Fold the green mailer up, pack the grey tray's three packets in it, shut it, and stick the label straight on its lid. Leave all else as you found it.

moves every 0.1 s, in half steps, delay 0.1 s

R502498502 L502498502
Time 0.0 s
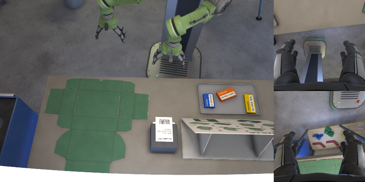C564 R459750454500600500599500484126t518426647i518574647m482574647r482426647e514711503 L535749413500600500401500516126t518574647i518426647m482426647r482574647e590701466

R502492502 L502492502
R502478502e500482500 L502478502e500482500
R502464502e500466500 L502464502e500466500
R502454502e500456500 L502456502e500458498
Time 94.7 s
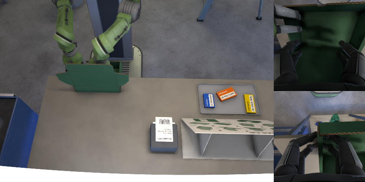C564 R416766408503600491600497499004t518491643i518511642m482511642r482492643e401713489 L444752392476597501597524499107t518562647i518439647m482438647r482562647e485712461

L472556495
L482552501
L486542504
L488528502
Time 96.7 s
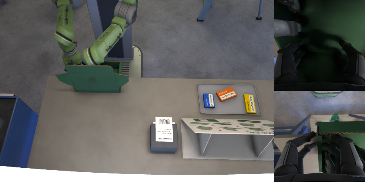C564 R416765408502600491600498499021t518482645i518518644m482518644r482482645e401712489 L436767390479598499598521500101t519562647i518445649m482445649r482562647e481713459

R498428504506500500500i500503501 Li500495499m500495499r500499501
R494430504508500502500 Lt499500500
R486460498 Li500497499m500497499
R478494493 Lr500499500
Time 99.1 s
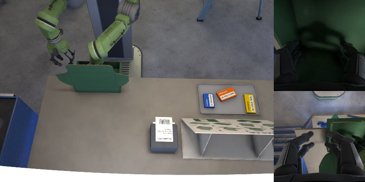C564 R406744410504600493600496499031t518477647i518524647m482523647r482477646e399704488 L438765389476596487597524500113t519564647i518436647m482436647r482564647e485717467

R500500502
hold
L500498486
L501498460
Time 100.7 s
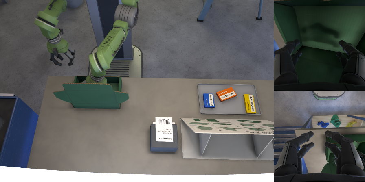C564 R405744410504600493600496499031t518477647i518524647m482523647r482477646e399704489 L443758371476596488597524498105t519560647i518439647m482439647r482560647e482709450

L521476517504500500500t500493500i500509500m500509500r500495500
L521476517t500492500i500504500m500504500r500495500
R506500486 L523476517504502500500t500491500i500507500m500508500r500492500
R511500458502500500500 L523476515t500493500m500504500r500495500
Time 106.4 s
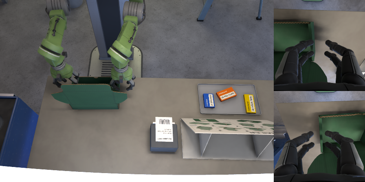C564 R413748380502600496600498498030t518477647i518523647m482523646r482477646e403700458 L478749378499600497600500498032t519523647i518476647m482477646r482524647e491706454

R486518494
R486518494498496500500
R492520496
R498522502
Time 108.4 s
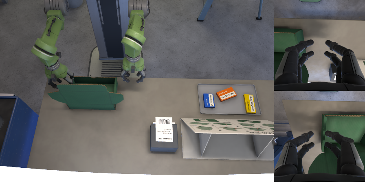C564 R406747381503600495600498503031t518477647i518523646m482523646r482477646e401700459 L493742388497600493600502498032t519523647i518476647m482477646r482524647e496708464

R416478549496486500500t500497500i500502500m500503500r500497500 L576466556496500502500
R414480549496486500500e475518541 L547480532e511478532
R414482549496486502500i500503500e477514537 L516494511e502480514
R414482549496484502500t500497500i500503500m500503500r500497500
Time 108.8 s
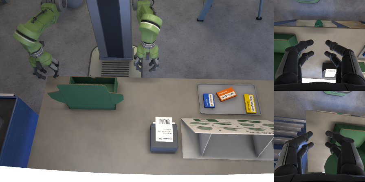C564 R388741392503600491599498513035t518475647i518525646m482526646r482475646e396703468 L505737397496599489600504498032t519524647i518476647m482477646r482524647e500705474

R416480551498486502500t500498500m500501500r500498500
R416478553498486502500m500501500 L500498502
R414478553496486500500i500501500m500501500
R414480553496486500500
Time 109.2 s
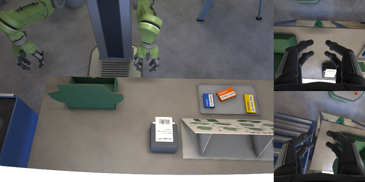C564 R369737403504599489597499525039t518472647i518527646m482527646r482473646e392703476 L505737397496599490600504498032t519524647i518476647m482477646r482524647e500704474

R422480549496486502500
R453488530
R484496511
hold
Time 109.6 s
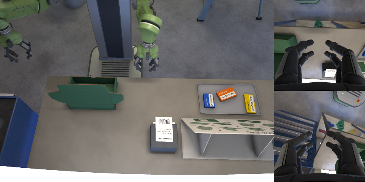C564 R355734411505599487595500532040t518472647i518528646m482528647r482472646e388702480 L505737397496599490600503498032t519524647i518476647m482477646r482524647e500704474

R502498500
hold
B505506501
B514516502
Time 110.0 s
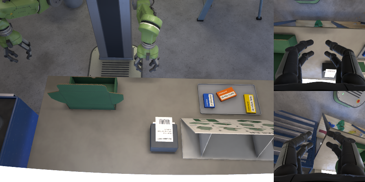C564 R356734410504599487595500532040t518472647i518528646m482528647r482472646e388702480 L506737397496599490600503498032t519524647i518476647m482477646r482524647e500704474

B524527503
B532535504
B537541504
B539543504
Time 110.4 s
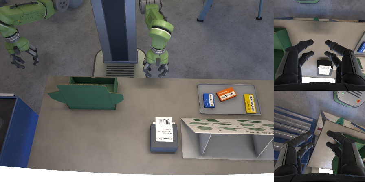C564 R369734399504599487594500533040t518472647i518528646m482528647r482472646e399702470 L519736387497599490600503499032t519524647i518476647m482477646r482524647e511704465

B538542504
B533537504
B526529504
B517518503
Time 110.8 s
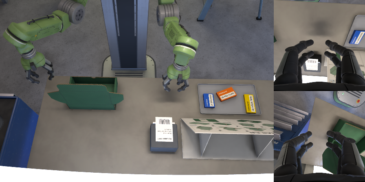C564 R389734380504599488594501534040t518472647i518528646m482528647r482472646e417702453 L539737370496599490600504500032t519524647i518476647m482477646r482524647e529704449

B507508501
L492494504498500498500
hold
hold
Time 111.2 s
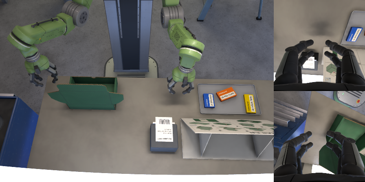C564 R391734378504599487594500534040t518472647i518528646m482528647r482472646e423702448 L542737369497599489600503501032t519524647i518476647m482477646r482524647e534704446

hold
L506504496
hold
hold
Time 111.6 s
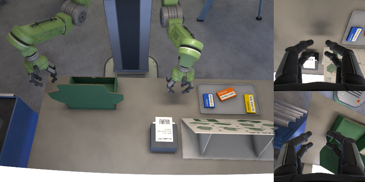C564 R391734378504599487594500534040t518472647i518528646m482528647r482472646e422702448 L542737368497599490600503501032t519524647i518476647m482477646r482524647e534704445

hold
hold
L524504507500496500500t500502500i500498500m500498500r500502500
L552514508502492500500t500503500i500497500m500497500r500503500
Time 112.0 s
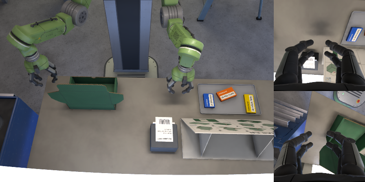C564 R391734378504599487594500534040t518472647i518528646m482528647r482472646e423702448 L542737369497599489600503501032t519524647i518476647m482476646r482524647e534704446

L564516510502490500500t500507500i500493500m500492500r500508500
L564516512502490500500t500502500i500498500m500498500r500502500
L562516512502490498500t500506500i500494500m500494500r500506500
L560514512502490498500t500502500i500498500m500498500r500502500
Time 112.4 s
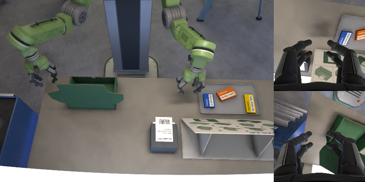C564 R392734378504599487594500534040t518472647i518528646m482528647r482472646e423702448 L556741371497600491600503508041t519529647i518472647m482471646r482529647e537705446

L558514512504490500500t500508500i500492500m500492500r500508500
L560514512504490500500t500502500i500498500m500498500r500502500
L560514512502490498500t500506500i500493500m500493500r500507500
L560516512502492498500t500502500i500497500m500498500r500502500
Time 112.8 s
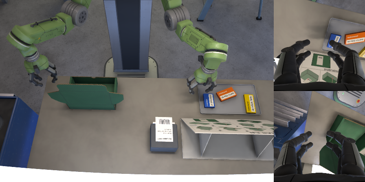C564 R391734378504599487594500534040t518472647i518528646m482528647r482472646e423702448 L569744373498600493599503516052t519534647i518466647m482466646r482534647e541706444

L560514512502492498500t500507500i500492500m500492500r500508500
L560514512502490498500t500502500i500498500m500498500r500502500
L560514512502490498500t500507500i500493500m500493500r500507500
L560514512502490498500t500502500i500498500m500498500r500502500
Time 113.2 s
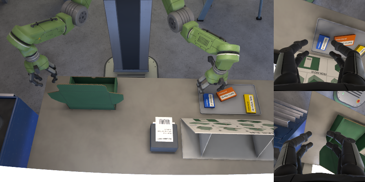C564 R391734378504599487594500534040t518472647i518528646m482528647r482472646e423702448 L582747375499600495597502523063t519539647i518461647m482461646r482539647e545706443

L560514512502490498500t500507500i500493500m500492500r500508500
L560514510502490498500t500502500i500498500m500497500r500503500
L560514510502490500500t500507500i500493500m500493500r500507500
L560514512502490500500t500502500i500497500m500497500r500503500
